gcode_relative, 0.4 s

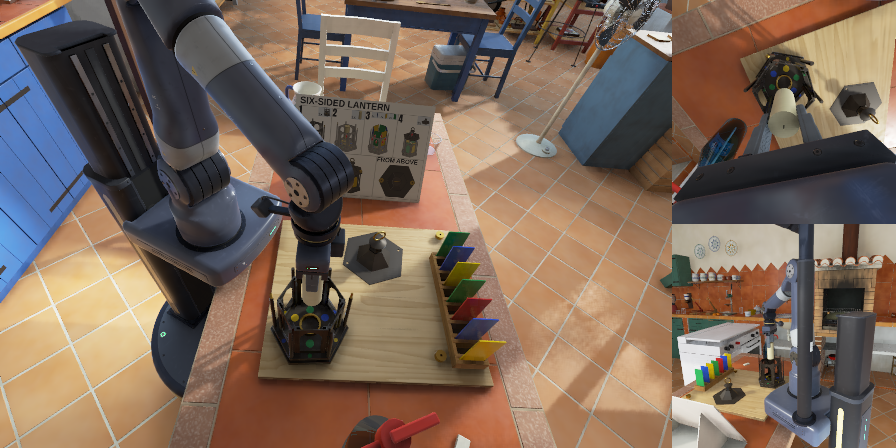R 384 -78 258, 0 1 -100, -42 91 1, 37. Base. Camera 521 -353 748, -24 61 -75, 89 45 8

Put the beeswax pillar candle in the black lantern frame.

G91 G1 X-1.6 Y-0.7 Z-67.9 A0.0 B0.0 C0.0 S0.2
